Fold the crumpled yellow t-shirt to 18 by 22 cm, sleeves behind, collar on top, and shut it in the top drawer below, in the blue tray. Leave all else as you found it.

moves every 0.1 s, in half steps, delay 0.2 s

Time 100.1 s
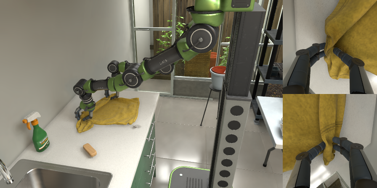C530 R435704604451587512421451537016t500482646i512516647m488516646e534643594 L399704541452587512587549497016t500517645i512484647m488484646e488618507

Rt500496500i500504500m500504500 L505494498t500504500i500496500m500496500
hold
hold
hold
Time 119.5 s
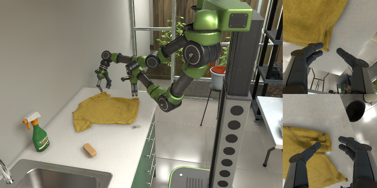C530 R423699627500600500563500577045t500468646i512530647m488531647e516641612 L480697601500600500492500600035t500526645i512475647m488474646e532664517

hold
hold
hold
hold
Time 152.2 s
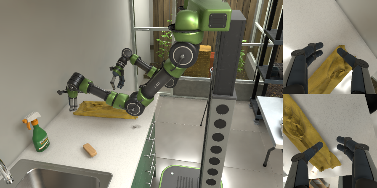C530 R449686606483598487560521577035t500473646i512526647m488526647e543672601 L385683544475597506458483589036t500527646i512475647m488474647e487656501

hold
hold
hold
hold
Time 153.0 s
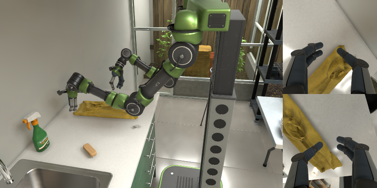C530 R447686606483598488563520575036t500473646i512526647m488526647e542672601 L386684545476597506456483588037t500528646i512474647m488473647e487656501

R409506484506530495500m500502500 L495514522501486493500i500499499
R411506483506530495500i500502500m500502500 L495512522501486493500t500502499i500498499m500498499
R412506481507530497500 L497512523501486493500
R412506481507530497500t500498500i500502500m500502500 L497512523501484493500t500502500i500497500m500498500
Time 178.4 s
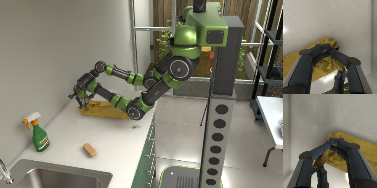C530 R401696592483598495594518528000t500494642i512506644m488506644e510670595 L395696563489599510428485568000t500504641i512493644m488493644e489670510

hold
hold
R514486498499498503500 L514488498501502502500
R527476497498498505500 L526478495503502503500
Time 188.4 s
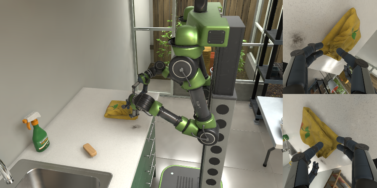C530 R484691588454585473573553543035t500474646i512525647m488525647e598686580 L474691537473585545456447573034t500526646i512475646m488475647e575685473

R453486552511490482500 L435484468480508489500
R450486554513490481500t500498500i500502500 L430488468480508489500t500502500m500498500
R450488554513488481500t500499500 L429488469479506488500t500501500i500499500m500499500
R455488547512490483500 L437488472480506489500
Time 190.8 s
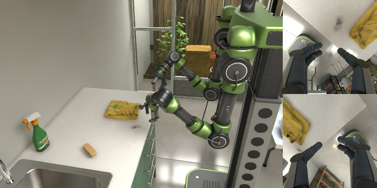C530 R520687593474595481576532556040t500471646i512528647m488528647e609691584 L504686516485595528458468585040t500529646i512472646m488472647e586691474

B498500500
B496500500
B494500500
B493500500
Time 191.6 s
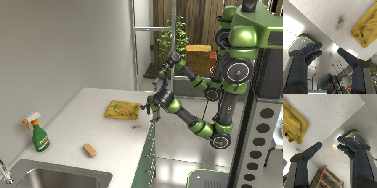C530 R522687593475595481577531556040t500471646i512528647m488528647e612691583 L506687515486595528458469585040t500529646i512472646m488472647e589691473

B491500500
B491500500
B490500500
B490500500
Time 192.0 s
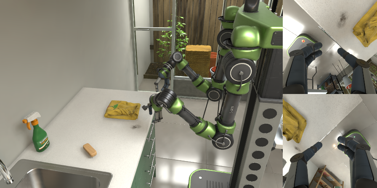C530 R525687592475595481577531556040t500471646i512528647m488528647e615691582 L509687515486595528458469585040t500529646i512472646m488472647e592691472

B490500500
B490500500
B489500500
B489500500
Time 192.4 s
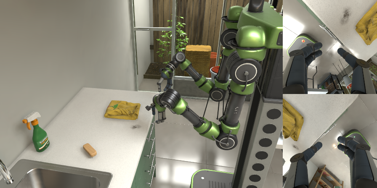C530 R529687591475595481577531556040t500471646i512528647m488528647e619691581 L513687514486595528458469585040t500529646i512472646m488472647e596691471

B489500500
B490500500
B490500500
B490500500
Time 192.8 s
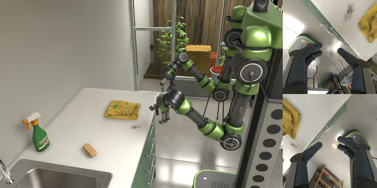C530 R534687590475595481577531556040t500471646i512528647m488528647e624691580 L518687512486595528458469585040t500529646i512472646m488472647e601691470

B490500500
B491500500
B491500500
B492500500
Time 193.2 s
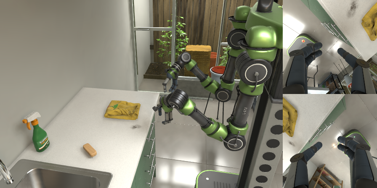C530 R538687589475595481577531556040t500471646i512528647m488528647e628691579 L522687511486595528458469585040t500529646i512472646m488472647e605691469

B493500500
B493500499
B494500499
B495500500
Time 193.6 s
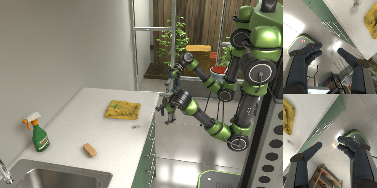C530 R542687588475595481577531556040t500471646i512528647m488528647e632691578 L525687511486595528458469585040t500529646i512472646m488472647e609691468

B496500501
B496500500
B497500500
hold
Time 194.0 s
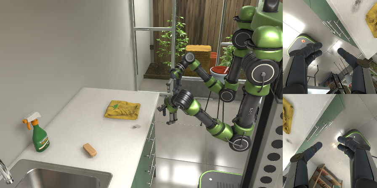C530 R544687587475595481577531556040t500471646i512528647m488528647e634691578 L528687510486595528458469585040t500529646i512472646m488472647e611691468

hold
hold
hold
hold
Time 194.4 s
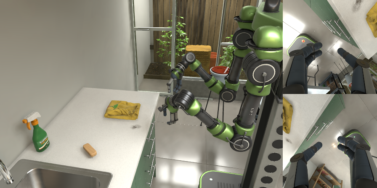C530 R544687587475595481577531556040t500471646i512528647m488528647e635691578 L528687510486595528458469585040t500529646i512472646m488472647e612691467

hold
hold
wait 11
L495530503487502506500
L486562504473504513500
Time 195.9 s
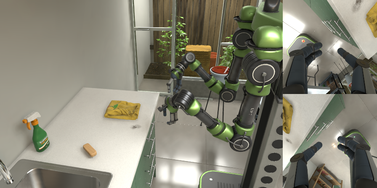C530 R544687587475595481577531556040t500471646i512528647m488528647e635691578 L528687510486595528458469585040t500529646i512472646m488472647e612691467

L485580505464506519500
L487580501463508519500
L488572499461510520500
L491568495461512520500
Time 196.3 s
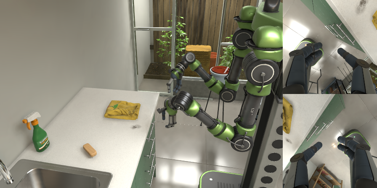C530 R544687587475595481577531556040t500471646i512528647m488528647e635691578 L526695510481597516461477589040t500529646i512472646m488472647e614691467

L490562493462514522500
L492556493464516521500
L495548494465516520500
L495542494467518520500
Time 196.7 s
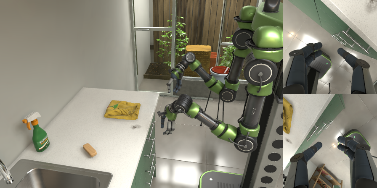C530 R544687587475595481577531556040t500471646i512528647m488528647e635691578 L523708510469595496469495595040t500529646i512472646m488472647e619691465

L495538494467518520500
L495536494467520520500
L496532495465522520500
L496530495464522519500
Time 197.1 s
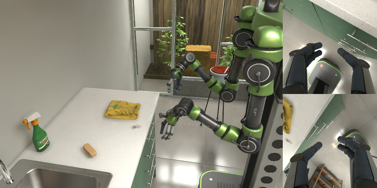C530 R544687587475595481577531556040t500471646i512528647m488528647e635691578 L522716508457588480479512597040t500529646i512472646m488472647e622691463

L495526498466522518500
L495522498469522519500
L496520500469524519500
L496518502467524520500
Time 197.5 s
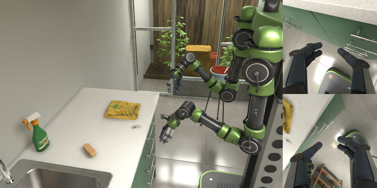C530 R544687587475595481577531556040t500471646i512528647m488528647e635691578 L520721507444577469489530595040t500529646i512472646m488472647e624691461

L495516504469524519500
L496514506471524518500
L497512508471526518500
L498510510468526517500
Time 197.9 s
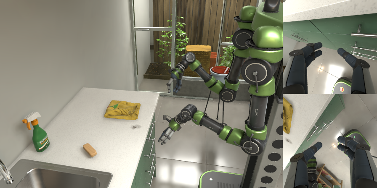C530 R544687587475595481577531556040t500471646i512528647m488528647e635691578 L519724507431563465498547588040t500529646i512472646m488472647e626690459

L496510511468526517500
L497510512470528516500
L498510514470528516500
L501508517470528516500
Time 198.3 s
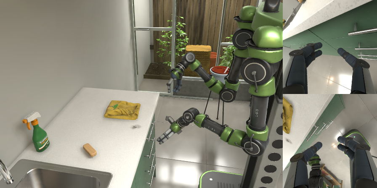C530 R544687587475595481577531556040t500471646i512528647m488528647e635691578 L518726509419548466505563578040t500529646i512472646m488472647e627690458

L500508520470528516500
L501508522470528516500
L502508523470530516500
L503510525470530516500
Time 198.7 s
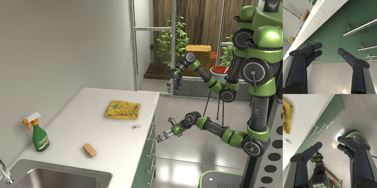C530 R544687587475595481577531556040t500471646i512528647m488528647e635691578 L517728512410534473510577563040t500529646i512472646m488472647e627690456

L503510525472530515500
L504512527472528515500
L504512527473528513500
L504512529471528513500
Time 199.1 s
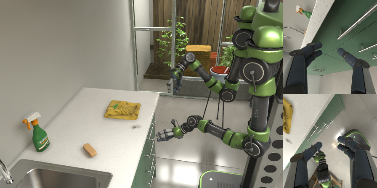C530 R544687587475595481577531556040t500471646i512528647m488528647e635691578 L517729517403521485512588546040t500529646i512472646m488472647e627690455

L504514529471530513500
L504516529471530513500
L505518531470530512500
L503520531470530512500
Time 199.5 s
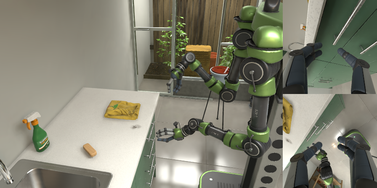C530 R544687587475595481577531556040t500471646i512528647m488528647e635691578 L517731522401511499510595528040t500529646i512472646m488472647e627690455

L502522532468530512500
L500524529472528511500
L500518520479520507500
hold
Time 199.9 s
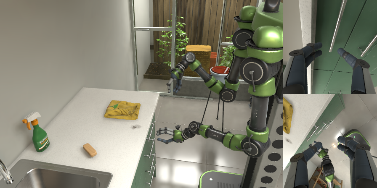C530 R544687587475595481577531556040t500471646i512528647m488528647e635691578 L518735528401505515506599509040t500529646i512472646m488472647e626690456

hold
hold
hold
hold
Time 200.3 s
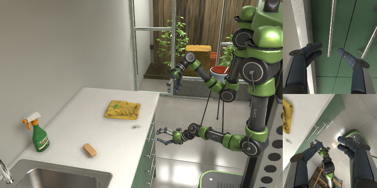C530 R544687587475595481577531556040t500471646i512528647m488528647e635691578 L518737531403504524503600499040t500529646i512472646m488472647e625690456

L480498505t500499500m500501500
L458498508t500495499i500503500m500504499
L442498513t500497500m500503500
L442498513t500494498i500504499m500504499
L454498510t500499500i500502500m500502500
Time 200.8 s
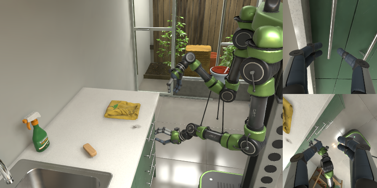C530 R544687587475595481577531556040t500471646i512528647m488528647e635691578 L513737532403503524503600499036t500527645i512473646m488474646e624690459

L468498506t500495499i500503499m500504499
L478500504t500499501i500502501m500502501
L482498504t500496499i500503499m500504499
L488498503t500489497i500509498m500509498
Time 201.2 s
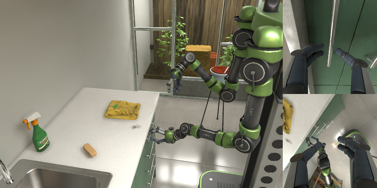C530 R544687587475595481577531556040t500471646i512528647m488528647e635691578 L505737534403504524503600499029t500523645i512477646m488477646e619691464

Lt500501500i500501500m500500501
Lm500497501
Lt500507502
Li500498501
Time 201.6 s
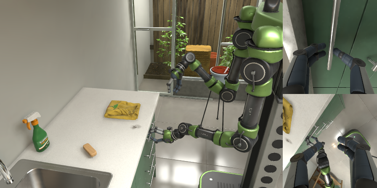C530 R544687587475595481577531556040t500471646i512528647m488528647e635691578 L503737535403504524503600499020t500518644i512481645m488482646e617691466

Lt500498501i500503501m500504500
Lt500496500
Lt500496500i500505500m500505500
Lt500495500i500506500m500505500
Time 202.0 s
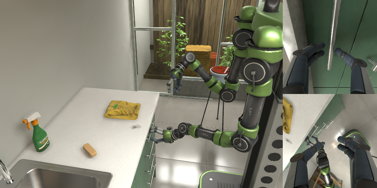C530 R544687587475595481577531556040t500471646i512528647m488528647e635691578 L503737535403504524503600499025t500522645i512480647m488480647e617691466

Lt500496500i500506500m500505500
Lt500496500i500505500m500505500
Lt500495500i500506500m500505500
Li500506500m500505500
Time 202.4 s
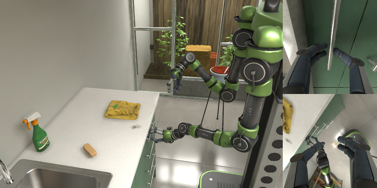C530 R544687587475595481577531556040t500471646i512528647m488528647e635691578 L503737535403504524504600499014t500516645i512486647m488486647e617691466

Lt500495500i500506500m500505500
Lt500501500i500506500m500505500
Lm500505500
Lt500493497i500505497m500504498
